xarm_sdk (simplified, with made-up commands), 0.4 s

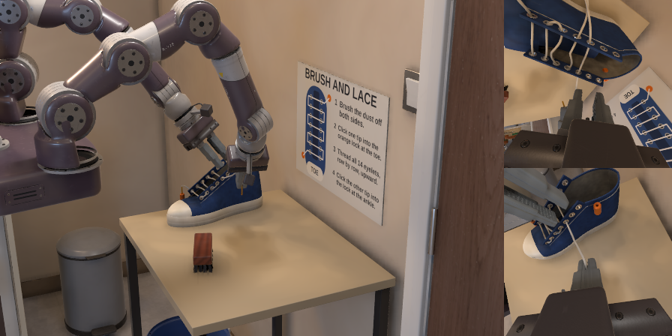R 502 -133 133, 16 54 -82, 95 -32 -3, 2. L 502 -37 162, 49 -38 -78, 87 19 46, 19. Base. Camera -353 -1557 782, 50 80 -35, 85 -53 -1
right.set_servo_cartesian([501.7, -133.0, 133.5, -177.7, -34.4, 69.8])
right.set_gripper_position(19)
left.set_servo_cartesian([501.6, -37.3, 162.1, 149.6, 24.9, 88.2])
left.set_gripper_position(175)
base.move(0.0, 0.0, 0.0)

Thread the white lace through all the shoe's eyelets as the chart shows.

right.set_servo_cartesian([477.6, -215.2, 206.5, -179.4, -23.0, 54.0])
right.set_gripper_position(0)
left.set_servo_cartesian([503.4, -23.9, 184.6, 152.4, 8.7, 68.7])
left.set_gripper_position(237)
base.move(0.1, 0.2, 0.0)
